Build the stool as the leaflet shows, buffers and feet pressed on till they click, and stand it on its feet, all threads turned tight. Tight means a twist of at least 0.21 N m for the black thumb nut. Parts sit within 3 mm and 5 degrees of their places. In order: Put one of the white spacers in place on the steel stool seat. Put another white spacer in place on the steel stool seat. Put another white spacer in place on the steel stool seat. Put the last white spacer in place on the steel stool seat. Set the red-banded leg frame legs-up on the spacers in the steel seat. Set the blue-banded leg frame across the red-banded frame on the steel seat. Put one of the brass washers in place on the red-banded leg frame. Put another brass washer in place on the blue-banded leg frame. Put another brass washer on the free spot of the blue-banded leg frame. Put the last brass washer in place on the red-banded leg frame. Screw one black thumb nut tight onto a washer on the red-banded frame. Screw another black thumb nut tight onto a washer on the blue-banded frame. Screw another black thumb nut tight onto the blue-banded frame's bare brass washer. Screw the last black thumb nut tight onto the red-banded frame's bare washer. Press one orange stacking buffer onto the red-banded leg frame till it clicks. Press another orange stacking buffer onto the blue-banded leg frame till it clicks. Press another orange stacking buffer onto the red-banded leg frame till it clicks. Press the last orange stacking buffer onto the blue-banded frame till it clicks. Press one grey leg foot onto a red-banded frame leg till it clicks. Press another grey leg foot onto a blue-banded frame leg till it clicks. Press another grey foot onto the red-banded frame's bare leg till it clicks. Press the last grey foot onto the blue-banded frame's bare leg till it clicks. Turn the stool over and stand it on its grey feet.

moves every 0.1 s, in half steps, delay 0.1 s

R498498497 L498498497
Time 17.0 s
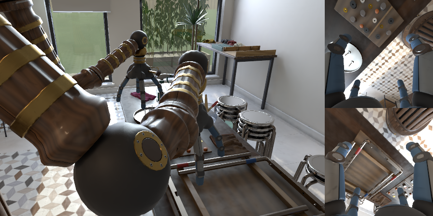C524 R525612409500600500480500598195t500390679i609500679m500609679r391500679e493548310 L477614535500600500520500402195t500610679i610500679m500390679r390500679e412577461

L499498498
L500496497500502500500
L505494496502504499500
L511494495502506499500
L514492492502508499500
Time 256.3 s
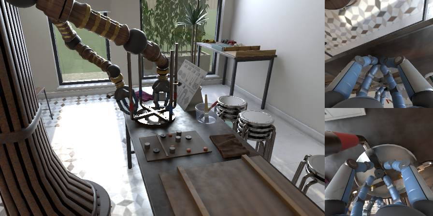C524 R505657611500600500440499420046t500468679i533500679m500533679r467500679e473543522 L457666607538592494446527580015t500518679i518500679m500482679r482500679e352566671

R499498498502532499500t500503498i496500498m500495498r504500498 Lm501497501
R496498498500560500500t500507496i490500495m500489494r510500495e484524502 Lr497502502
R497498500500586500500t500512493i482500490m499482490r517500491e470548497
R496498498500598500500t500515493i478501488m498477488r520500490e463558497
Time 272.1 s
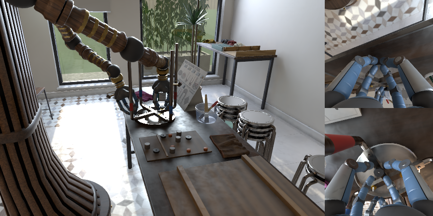C524 R504657611500600500436500424047t500467679i534500679m500534679r466500679e470551519 L457666608538592494446527579016t500518679i518500679m500482679r482500679e352566671

hold
R499500498
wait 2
Rt500501500i499500500
R499498498502504499500t500506500i493500500m500494500r506500500
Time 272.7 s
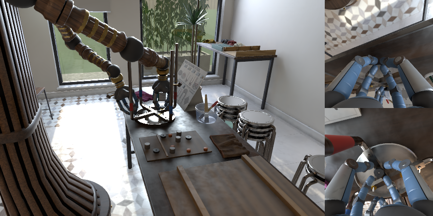C524 R504658611500600500435499424047t500467679i534500679m500534679r466500679e470551519 L457666608538592494446527579016t500518679i518500679m500482679r482500679e352566671

R499500498502510499500t500512500i488500500m500489500r511500500
R499500496500518500500t500512500i487500500m500488500r512500500 Lm502499500
R498498497500530500500t500502499i496500498m500496499r504500499
R497498500500558500500t500506496i490500494m500491495r509500495e481518508
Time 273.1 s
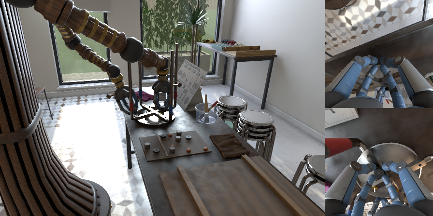C524 R505658611500600500429500429029t500476680i525500680m500525679r475500679e470552519 L457666608538592494446527579016t500518679i518500679m500482679r482500679e352566671

R498498497500582500500t500512493i482500490m500483490r516500491e473530507
R498498497500592500500t500514492i478501488m499479488r519500489
R498498497500594500500i480501489r518500490 Lm500500501
R496496498500594500500t500513493
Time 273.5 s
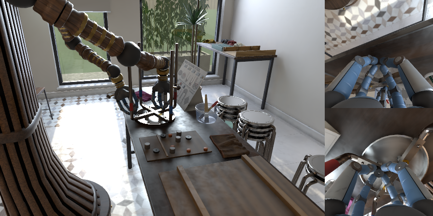C524 R505658611500600500402500478026t500478678i523499678m500524678r477500678e466556519 L457666608538593495446527580016t500518679i518500679m501482679r483500679e352566671

R496496498500594500500m500480489
R497496500500594500500 Lm500499501
R497496500500594500500
R496496498499594498500e493502510 Lm499499501
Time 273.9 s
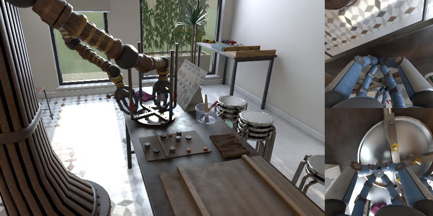C524 R505658611500600500418500557026t500478678i523499678m499523678r477499677e463560519 L457666608538592495446527580015t500518679i518500679m501483679r482500679e352566671

R497496500499592498500
R499496498500592500500
R499496498501594502500
R497496500500594500500
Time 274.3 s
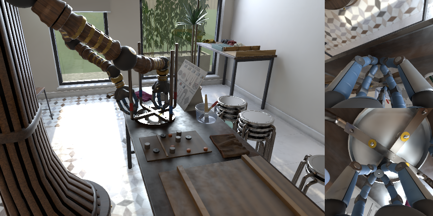C524 R505658611500600500467500594026t500478678i522500678m499523678r477499677e462561519 L457666608538592494446527580015t500518679i518500679m500483679r482500679e352566671

R499496498500596500500
R499496498502598499500e493502507 Lm499498501
R499496498502598499500
R499496498500598500500
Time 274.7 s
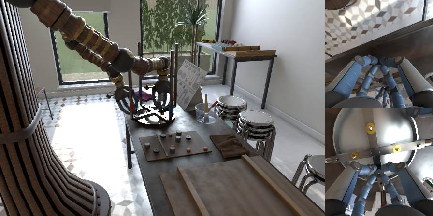C524 R505658611500600500540500591026t500478678i522500678m499523678r477499677e459563520 L456666608538592494446527580015t500518679i518500679m500483679r482500679e352566671

R499496498500598500500m502480489r518502490
R499496498500598500500
R499496498500598500500 Lr498500502
R499496498499598498500
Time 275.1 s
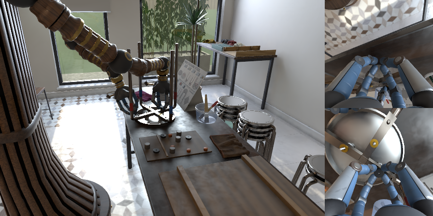C524 R504658611500600500592500538026t500478678i522499678m500523678r477499677e456565521 L456666608538592494446527580015t500518679i518500679m500482679r482500679e352566671

R499496498499598498500e491500509 Lm499498500
R499496498502598499500
R499496498502598499500 Lr497500501
R499496498500598500500
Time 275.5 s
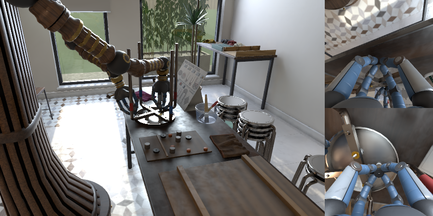C524 R504658611500600500593500464026t500478678i522499678m500523678r477500677e454567522 L457666608538592495446527580016t500518679i518500679m500481679r483499679e352566671

R499496498500598500500
R498496497500598500500 Lm500500501r497501502
R498496497499588498500e496498508
R498496497499552498500
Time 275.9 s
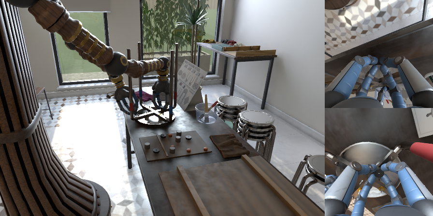C524 R504658611499600500534500406026t500478678i523499678m500523678r477500677e450568524 L457666608538592495446527580016t500518679i518500679m499482679r482500679e352566671

hold
hold
Rt500512494i482502490m500481489r517501491
R498496497500496500500t500506497i491501495m500491495r508500496
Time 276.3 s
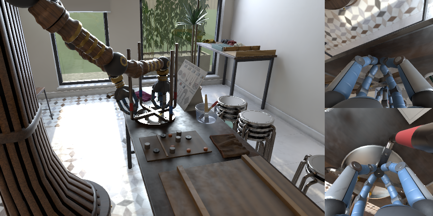C524 R505658611500600500520500402026t500478678i523499678m500523678r477500677e450569524 L457666608538592494446527580015t500518679i518500679m499482679r482500679e352566671

R498496497500490500500t500499500i500499500m501500500r500501500
R498496497500482500500i501500500m500501500r499500500 Lm501499501
R500496497500468500500t500499500i501500500m500501500r498500500
R500496497500440500500t500498500i501500500m500502500r498500500
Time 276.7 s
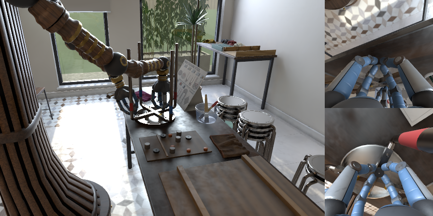C524 R504658611500600500528500404029t500476678i525500679m500525678r476499678e451569524 L457666608538592494446527580015t500518679i518500679m499482679r482500679e352566671

R499498498500414500500t500497500i503500500m500503500r497500500
R498498497501404502500t500492500i508500500m500507500r493500500
R500498497501402502500m500507500r493501500
R500498497500402500500t500495500i506500500r494501501 Lm502499501
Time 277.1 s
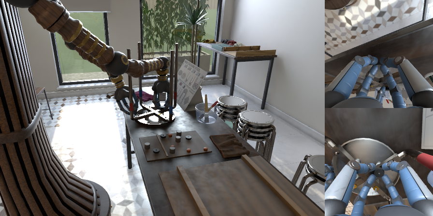C524 R504658611500600500583500444040t500470678i529500678m500530678r471499678e453567523 L457666608538592494446527580015t500518679i518500679m499482679r482500679e352566671

R498498497500402500500e516486498
R498498497500402500500t500499501m500501501 Lr497500502
R500498497501402502500t500499501
R499498498501402502500
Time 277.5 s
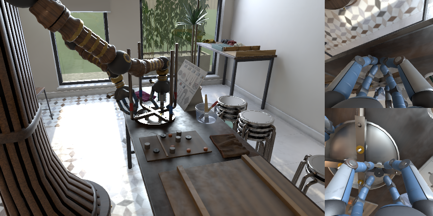C524 R505658611501600499600499507047t500467678i533500678m500533678r467500678e455566521 L457666608538592494446527580015t500518679i518500679m500483679r482500679e352566671

R499498498500402500500
R499498498500402500500 Lm502498500
R498498497500402500500e516482501 Lr497499501
R498498497500402500500
